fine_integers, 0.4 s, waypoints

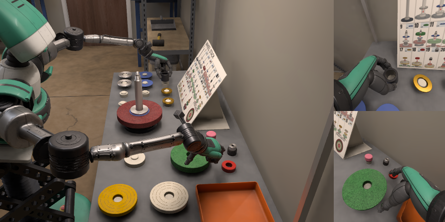R 671 -285 862, -7 34 -94, 98 20 0, 96, tips 15 -12 123, 24 105 124, 6 106 125, -10 40 66, -21 39 60. L 691 432 841, 14 -46 -88, -96 -28 0, 38, tips 15 -19 124, 24 -72 125, 6 -72 125, -10 -43 56, -22 -42 51. Base. Camera 371 -1066 1574, 18 83 -53, 98 -21 0
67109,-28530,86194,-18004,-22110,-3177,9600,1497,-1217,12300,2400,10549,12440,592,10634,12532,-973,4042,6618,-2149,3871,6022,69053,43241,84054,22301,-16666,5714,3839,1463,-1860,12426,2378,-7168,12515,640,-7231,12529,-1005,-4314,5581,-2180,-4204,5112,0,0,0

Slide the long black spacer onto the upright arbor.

67056,-28565,86221,-18005,-22112,-3186,9600,1553,-1260,12335,2395,10552,12459,545,10634,12531,-976,4057,6621,-2130,3866,6043,63710,33283,93148,19541,-19227,5024,2392,1769,-4835,11556,2188,-5706,12149,602,-5643,12009,-1018,-4344,5559,-2113,-4130,5191,10,-5,-2
